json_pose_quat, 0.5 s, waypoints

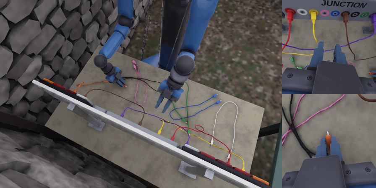R 462 -23 47, -6 49 -87, 99 11 -1, 11. L 524 300 295, 67 0 -74, 0 -100 0, 26. Base. Camera 743 393 1042, -27 -26 -93, -59 81 -5
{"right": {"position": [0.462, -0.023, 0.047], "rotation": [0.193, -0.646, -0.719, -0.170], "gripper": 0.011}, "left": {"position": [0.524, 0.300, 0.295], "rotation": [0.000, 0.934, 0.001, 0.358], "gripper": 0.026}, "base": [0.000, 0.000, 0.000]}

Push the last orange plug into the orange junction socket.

{"right": {"position": [0.493, 0.022, 0.156], "rotation": [0.145, -0.827, -0.505, -0.199], "gripper": 0.000}, "left": {"position": [0.524, 0.300, 0.296]}}
